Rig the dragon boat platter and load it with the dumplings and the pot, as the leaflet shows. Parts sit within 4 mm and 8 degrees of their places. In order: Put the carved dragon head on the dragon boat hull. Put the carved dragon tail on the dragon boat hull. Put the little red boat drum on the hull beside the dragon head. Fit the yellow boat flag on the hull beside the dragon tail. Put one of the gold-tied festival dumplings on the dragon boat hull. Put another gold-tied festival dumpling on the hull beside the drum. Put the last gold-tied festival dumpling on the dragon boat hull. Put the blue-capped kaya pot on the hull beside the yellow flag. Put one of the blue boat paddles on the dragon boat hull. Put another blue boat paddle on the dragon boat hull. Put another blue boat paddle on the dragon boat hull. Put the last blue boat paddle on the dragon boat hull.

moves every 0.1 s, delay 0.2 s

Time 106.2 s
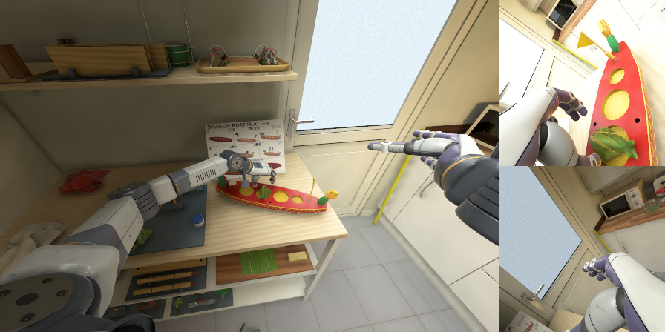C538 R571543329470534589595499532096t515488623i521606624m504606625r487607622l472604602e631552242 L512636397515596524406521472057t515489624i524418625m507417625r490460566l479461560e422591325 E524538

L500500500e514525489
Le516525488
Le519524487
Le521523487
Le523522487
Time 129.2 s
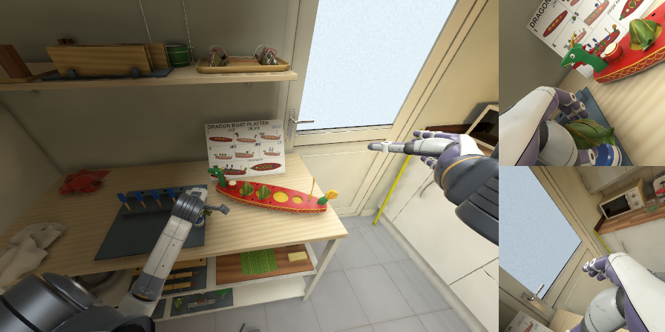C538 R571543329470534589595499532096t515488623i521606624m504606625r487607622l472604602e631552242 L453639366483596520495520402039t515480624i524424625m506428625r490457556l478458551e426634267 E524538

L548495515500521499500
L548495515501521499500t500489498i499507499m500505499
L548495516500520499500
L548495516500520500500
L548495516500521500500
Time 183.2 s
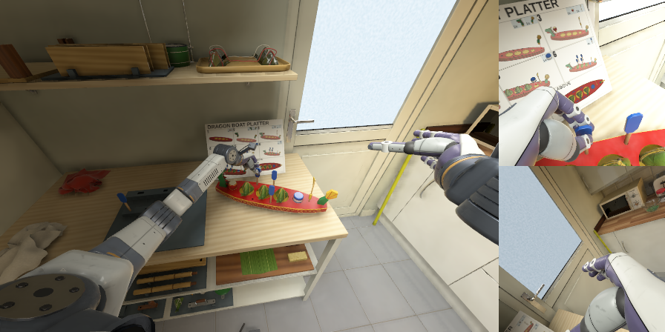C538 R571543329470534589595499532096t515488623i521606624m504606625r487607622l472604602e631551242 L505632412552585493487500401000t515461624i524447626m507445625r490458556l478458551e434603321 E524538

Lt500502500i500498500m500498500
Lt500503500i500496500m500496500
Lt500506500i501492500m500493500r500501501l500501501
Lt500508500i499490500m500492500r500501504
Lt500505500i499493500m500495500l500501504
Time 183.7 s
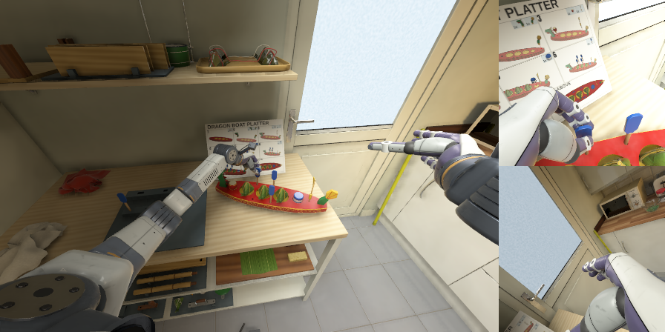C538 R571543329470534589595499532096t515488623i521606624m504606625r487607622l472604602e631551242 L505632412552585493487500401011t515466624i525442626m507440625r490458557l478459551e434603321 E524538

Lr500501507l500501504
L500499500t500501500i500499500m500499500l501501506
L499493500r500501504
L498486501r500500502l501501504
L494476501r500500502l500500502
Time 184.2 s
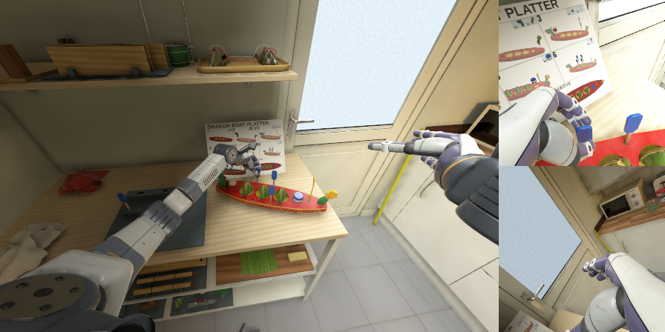C538 R571543329470534589595499532096t515488623i521606624m504606625r487607622l472604602e631551242 L505631412552585493487500401020t515471624i524436626m507436625r490460564l479461557e434603321 E524538

L490469500
L478467496500499500500
L464469492500498500500
L451476488500497500500
L445483486500497500500
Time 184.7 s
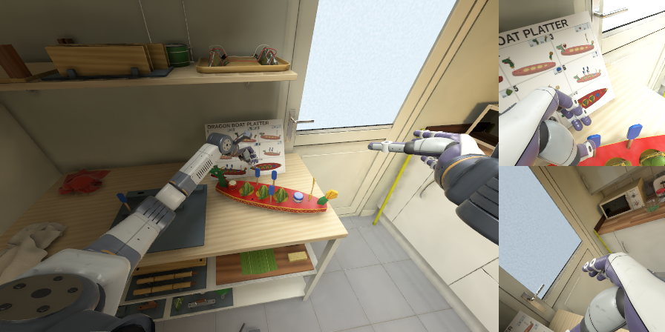C538 R571543329470533589595499532096t515488623i521606624m504606625r487607622l472604602e630551242 L494616411552585495489500401020t515471624i524436626m507435625r490460566l478461559e426600321 E524538

L442489485e452494481
L442492485499498500500
L442493485499497500500
L442494484499497500500
L441495484500497500500
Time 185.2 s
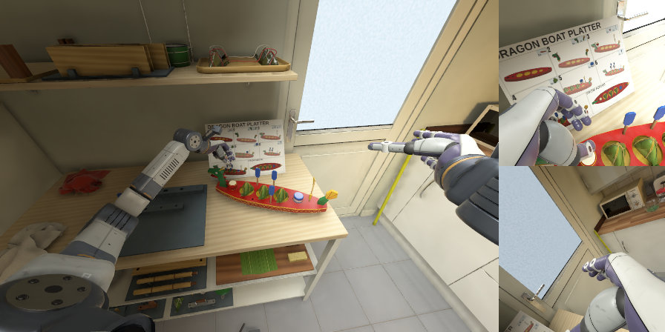C538 R571543329470534589595499532096t515488623i521606624m504606625r487607622l472604602e631552242 L466611403552585497495500400020t515471624i524436626m507435625r490460566l478461559e404597312 E524538

L442496484500497499500
L442497485500497499500
L441499485499497500500
L441500485499497500500
L442502484499497500500
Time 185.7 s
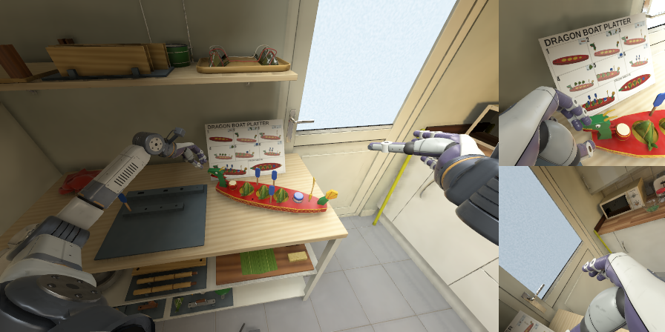C538 R571543329470533589595499532096t515488623i521606624m504606625r487607622l472604602e631552242 L440609396553585500499500400020t515471624i524436626m507435625r490460566l478461559e385591297 E524538

L442503484500497500500
L442504484500497500500
L442506485500497500500
L441507485499497500500
L442508485499497500500
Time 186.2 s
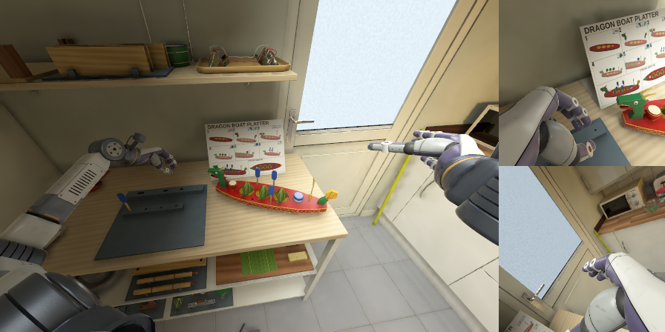C538 R571543329470533589595499532096t515488623i521606624m504606625r487607622l472604602e631552242 L411611388553585503505500400020t515471624i524436626m507435625r490460566l478461559e377590282 E524538

L442509484500497500500
L442510484500497500500
L443510484499497500500
L445510486499497500500
L446510486500497501500
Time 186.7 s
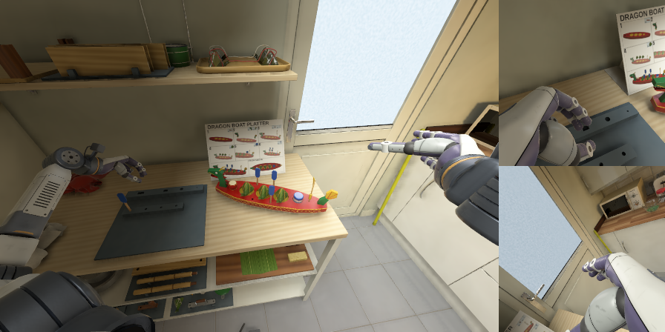C538 R571543329470533589595499532096t515488623i521606624m504606625r487607622l472604602e631552242 L383615379554584505510500401020t515471624i524436626m507435625r490460566l478461559e376593275 E524538

L453512488500498501500
L462514489500498500500
L478516494
L491517497
L500512500
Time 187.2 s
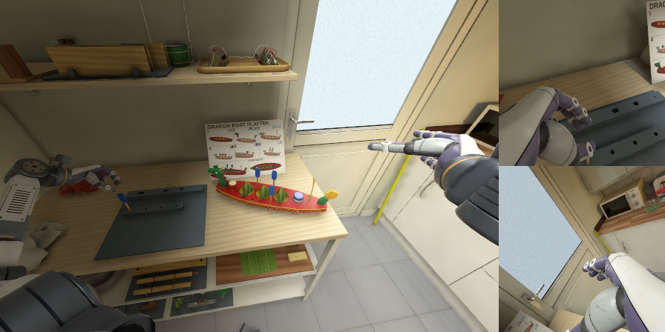C538 R571543329470534589595499532096t515488623i521606624m504606625r487607622l472604602e631552242 L362621374554584507514500401020t515471624i524436626m507435625r490460566l478461559e376593275 E524538

hold
hold
L500500500
hold
L500503500
L502508500500499501500
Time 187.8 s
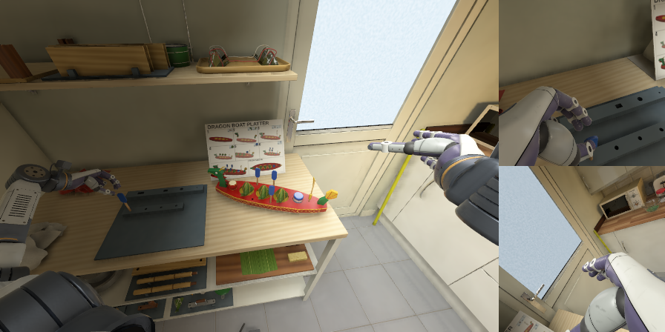C538 R571543329470534589595499532096t515488623i521606624m504606625r487607622l472604602e631552242 L362624374553584507514500401020t515471624i524436626m507435625r490460566l478461559e376594275 E524538

L504515500
L506521501
L506522501500499500500
L505519501
L503513501
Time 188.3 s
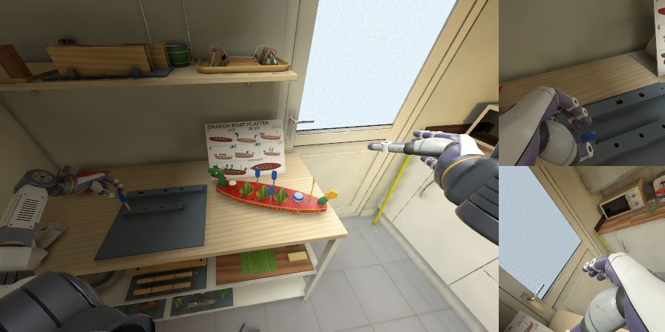C538 R571543329470534589595499532096t515488623i521606624m504606625r487607622l472604602e631552242 L364633374552585508515500401020t515471624i524436626m507435625r490460566l478461559e378597274 E524538

L502506500
L501502500
hold
hold
Lt500495500i500507500m500505500
hold
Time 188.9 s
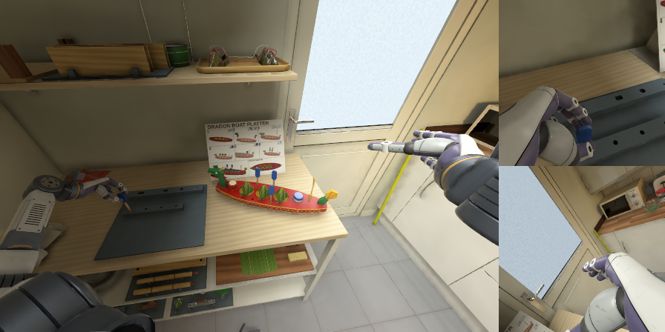C538 R571543329470534589595499532096t515488623i521606624m504606625r487607622l472604602e631552242 L365635374552585508515500401020t515471624i524436626m507435625r490460566l478461559e379599274 E524538

Lt500495500i500507499m500505500
Lt500495500i500507499m500505500
Lt500496500i500506500m500505500
Lt500495500m500505500
Lt500495500i499504500m500505500
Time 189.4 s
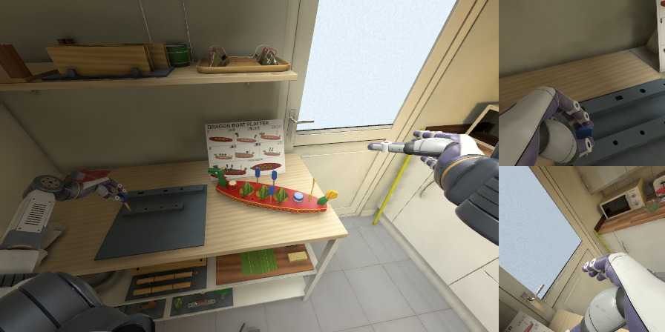C538 R571543329470534589595499532096t515488623i521606624m504606625r487607622l472604602e631552242 L365635374552585508515500401004t515464625i524446626m507443625r490460566l478461559e379599274 E524538

Lt500497499i499503499m500501499
Lt501491497i498505498m499504498r500500499l501500499
Lt502485494i498507497m499506496r500500497l501500497
L500498500t502483493i498508496m499507496
L500492500t502483494i498509496m499508496r500500497
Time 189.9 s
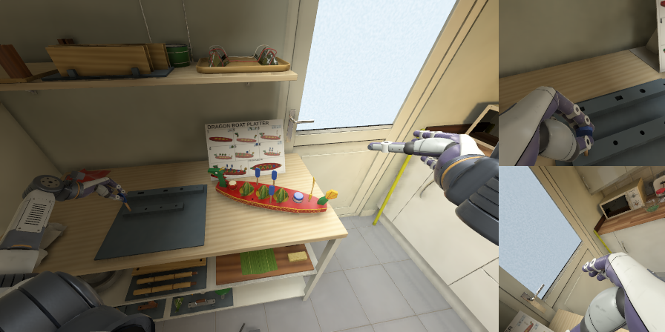C538 R571543329470534589595499532096t515488623i521606624m504606625r487607622l472604602e631552242 L365635374552585508515500401001t515462625i524448626m506445625r490460565l479461558e379599274 E524538

L502483500t502484494r500500497l500500498e494493496
L506476500l500500498
L517475501500502500500r500500497l500499498
L533482503501503500500m500507497r500500497l501499498
L548489505501504500500
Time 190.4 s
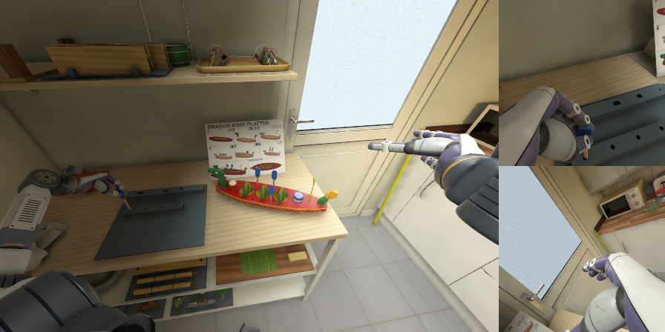C538 R571543329470534589595499532096t515488623i521606624m504606625r487607622l472604602e631551242 L367627374552585508515500401000t514462624i524448625m505446625r490460561l479460555e377596272 E524538

L556495506500504500500r500499497l500499498
L558496507500505500500
L559497507500505499500
L559496506501505499500r499499499l500499499e503502505
L559496506501505499500
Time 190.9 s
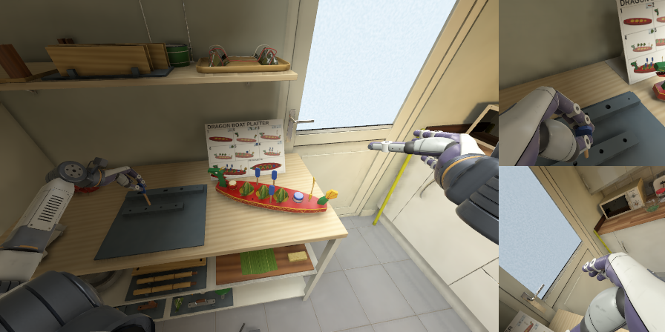C538 R571543329470534589595499532096t515488623i521606624m504606625r487607622l472604602e631551242 L396623378553585504507500400000t514462624i524448625m506445625r490459557l479459552e379600271 E524538

L559496506500505500500
L559496506500504500500r500498499
L559496506500504500500
L559497506501505499500
L559496506501505500500
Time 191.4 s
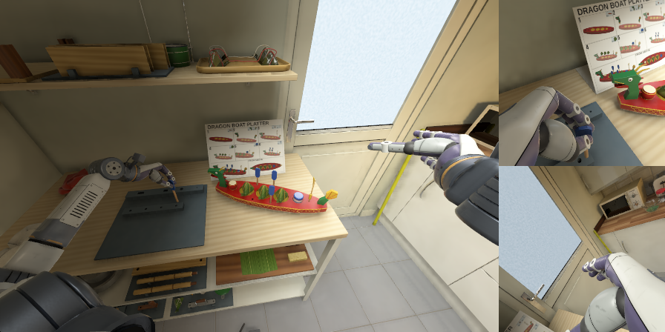C538 R571543329470534589595499532096t515488623i521606624m504606625r487607622l472604602e631552242 L423622381553585500500501400000t514462624i524448625m506445625r490457556l478458551e381600277 E524538

L558496506501505500500
L559496506501504500500
L559497506500505499500
L560497506500505499500
L559496507501505500500
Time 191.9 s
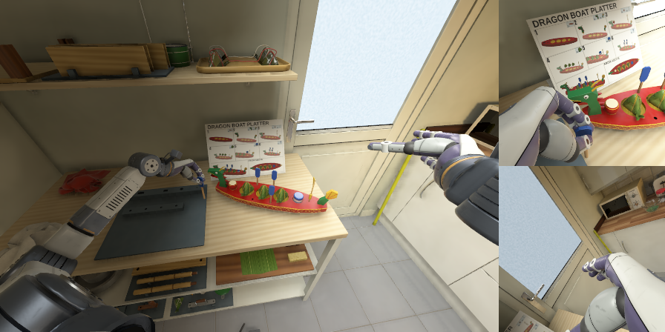C538 R571543329470534589595499532096t515488623i521606624m504606625r487607622l472604602e631552242 L452620384553585497491502400000t514462624i524448625m506445625r490457556l478458551e388601290 E524538

L559496506501504500500
L559496506500504500500
L558497505500504499500
L555497506501504500500
L549500505501504500500
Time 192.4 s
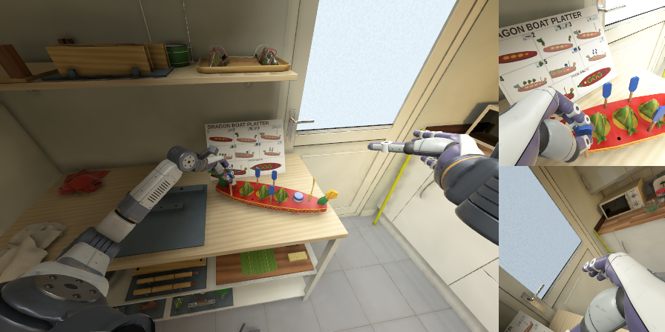C538 R571543329470534589595499532096t515488623i521606624m504606625r487607622l472604602e631551242 L481618387552585493483502401000t514462624i524448625m506445625r490457556l478458551e404606304 E524538

L541505504501503500500
L529511503500502500500
L515515501
L504513501
L500509499
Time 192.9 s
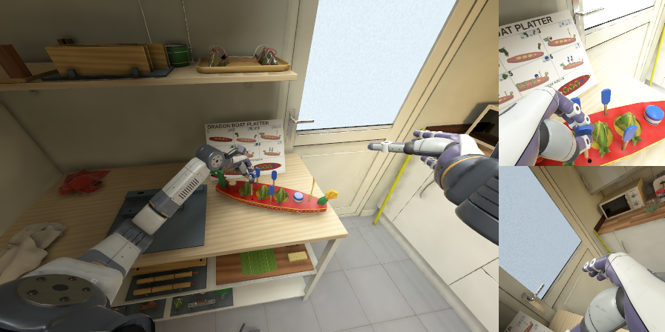C538 R571543329470534589595499532096t515488623i521606624m504606625r487607622l472604602e630552242 L499621389552585491479502402000t514462624i524448625m506445625r490457556l478458551e418609310 E524538

hold
L500500500
hold
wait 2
L500502500499497500500
L500504499498494500500
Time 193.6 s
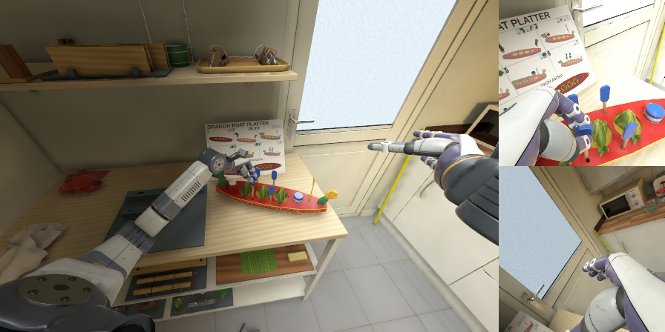C538 R571543329470534589595499532096t515488623i521606624m504606625r487607622l472604602e631552242 L499624389552585491479502402000t514462624i524448625m506445625r490457556l478458551e418610309 E524538

L500506499498493500500
L500506499498494500500
L500507499
L500508499
L500510500
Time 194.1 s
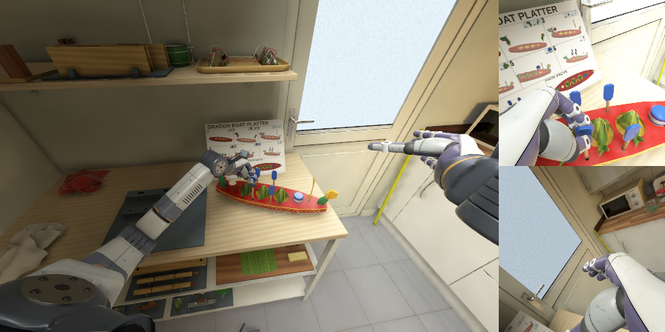C538 R571543329470534589595499532096t515488623i521606624m504606625r487607622l472604602e631552242 L499626389553585493488500401000t514462624i524448625m506445625r490457556l478458551e419612308 E524538

L500510500
L500510500
L500510500
L500509500
L500506500
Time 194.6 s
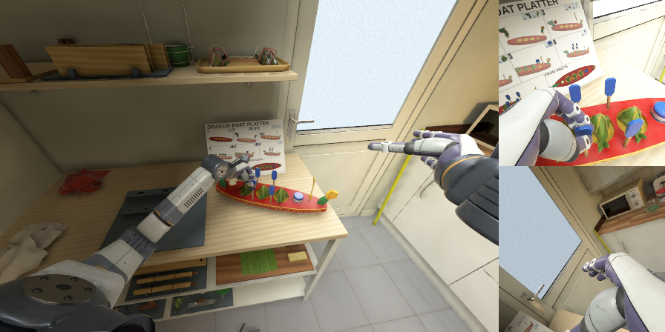C538 R571543329470534589595499532096t515488623i521606624m504606625r487607622l472604602e631552242 L499630389553585493488499401000t514462624i524448625m506446625r490457556l478458551e419613306 E524538

L500503500
hold
hold
Lt501492497i499504498m500504498
L500500500t499500500i500501500m500501500
Lt500502500i500498500m500498500
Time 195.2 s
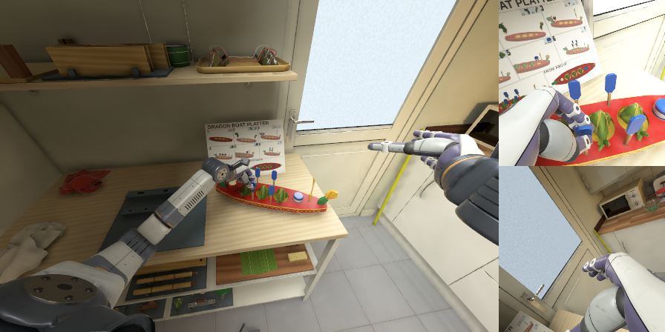C538 R571543329470533589595499532096t515488623i521606624m504606625r487607622l472604602e631552242 L499632389553585493488500401000t514462624i524448625m506446625r490457556l478458551e419614306 E524538

Lt500504500i500496500m500495500
Lt500507500i501487500m500491500r500501502l500501501
Lt501507500i500489500r500503503l501502505
Lt501504500i499493500m500496500r500501505l500501503
L500498500t501504500i499496500m500496500r500501503l501502505
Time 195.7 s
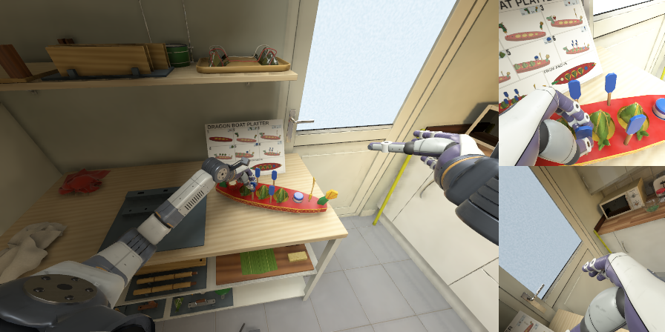C538 R571543329470534589595499532096t515488623i521606624m504606625r487607622l472604602e631552242 L499632389553585493488499401017t514469624i525438625m506438625r490458558l478459553e419614306 E524538

L499493500t500514500i500486500m500485500r500500502l500501504
L497486501t500525500i500475500m500474500r500499504
L495476501m500478500r500499504
L494469499l501500501
L491463489r500501502l501500501
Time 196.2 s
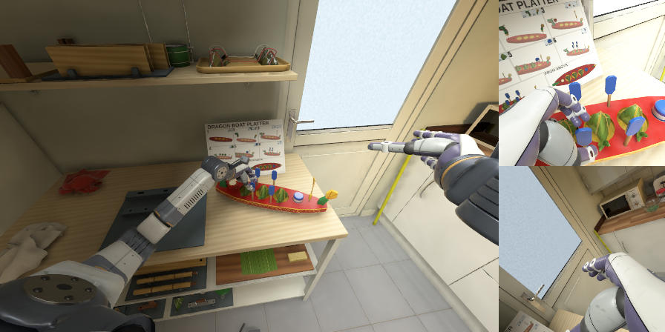C538 R571543329470534589595499532096t515488623i521606624m504606625r487607622l472604602e631552242 L498629389553585493488499401054t515487625i524418626m506418626r490459563l478461558e418612307 E524538

L488463478
L486466466
L486468458r500501501
L488465458
L490462463
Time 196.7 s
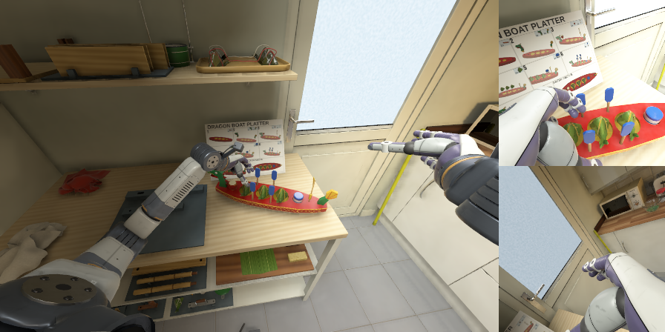C538 R571543329470534589595499532096t515488623i521606624m504606625r487607622l472604602e631552242 L493612379553585494488500401070t515496624i524411625m506411625r490459566l479461559e410609306 E524538

L492463470
L494467476
L495474483
L496481488
L498489493
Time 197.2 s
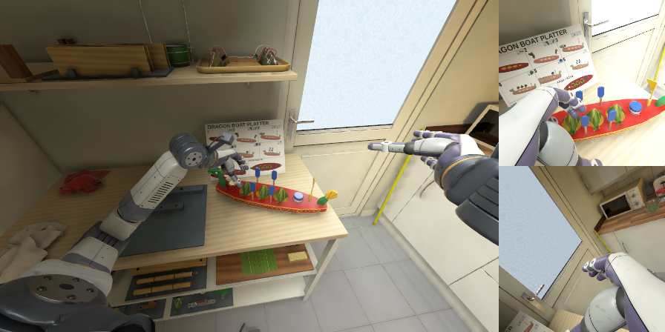C538 R571543329470533589595499532096t515488623i521606624m504606625r487607622l472604602e631552242 L489595363553585494488500401070t515496624i524411625m506411625r490460566l479461559e404604306 E524538

L500495497
hold
hold
hold
hold
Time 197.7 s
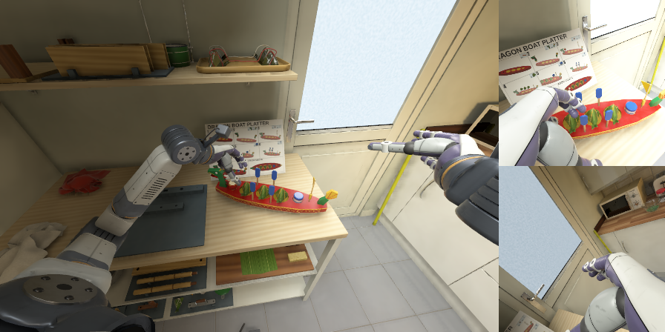C538 R571543329470534589595499532096t515488623i521606624m504606625r487607622l472604602e631552242 L488591361553585493488500401070t515496624i524411625m506411625r490460566l479461559e403602307 E524538

hold
hold
hold
hold
hold
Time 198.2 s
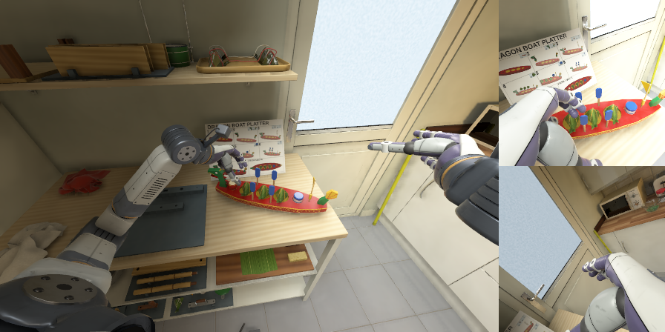C538 R571543329470534589595499532096t515488623i521606624m504606625r487607622l472604602e631552242 L488591361553585493488499401070t515496624i524411625m506411625r490460566l479461559e403602307 E524538

hold
hold
hold
hold
hold
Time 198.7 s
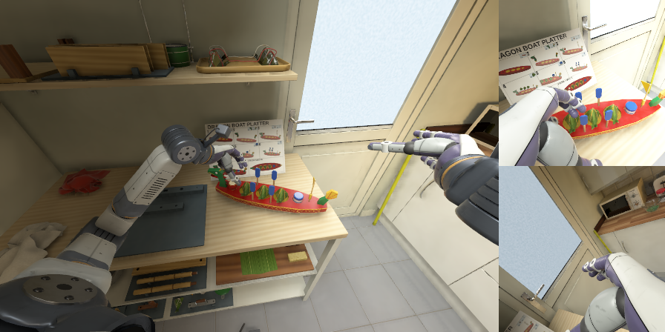C538 R571543329470534589595499532096t515488623i521606624m504606625r487607622l472604602e631552242 L488591361553585493488499401070t515496624i524411625m506411625r490460566l479461559e403602307 E524538

done
